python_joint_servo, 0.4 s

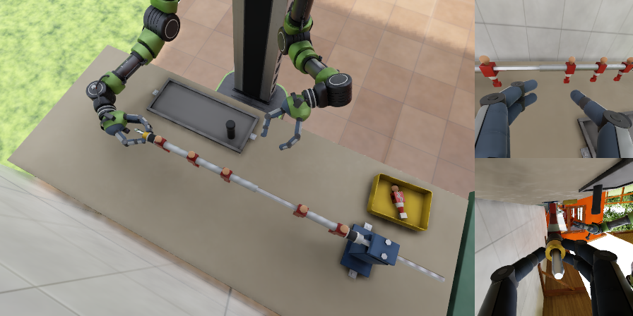R joints 9 22 66 -89 61 -3, 653 -80 129, -3 100 0, -100 -3 0, 20, tips 0 -19 145, 12 20 146, -12 18 146. L joints 42 -9 125 79 -101 37, 498 312 179, 92 -19 -34, -20 -98 0, 51, tips 0 35 145, 12 -34 147, -12 -34 147. Torso joints 574. Base. Camera 838 361 889, -31 -16 -94, -45 89 -1
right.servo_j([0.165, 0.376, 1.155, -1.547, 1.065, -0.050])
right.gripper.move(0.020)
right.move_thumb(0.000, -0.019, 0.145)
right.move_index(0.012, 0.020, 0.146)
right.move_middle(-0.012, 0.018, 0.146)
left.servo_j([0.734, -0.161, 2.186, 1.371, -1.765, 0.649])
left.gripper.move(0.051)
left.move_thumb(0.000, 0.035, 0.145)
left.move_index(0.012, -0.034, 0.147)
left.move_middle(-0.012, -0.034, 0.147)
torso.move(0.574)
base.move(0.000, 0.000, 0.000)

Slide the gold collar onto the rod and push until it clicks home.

right.servo_j([0.165, 0.375, 1.158, -1.548, 1.065, -0.048])
right.gripper.move(0.028)
right.move_thumb(0.000, -0.022, 0.145)
right.move_index(0.012, 0.023, 0.146)
right.move_middle(-0.012, 0.022, 0.146)
left.gripper.move(0.052)
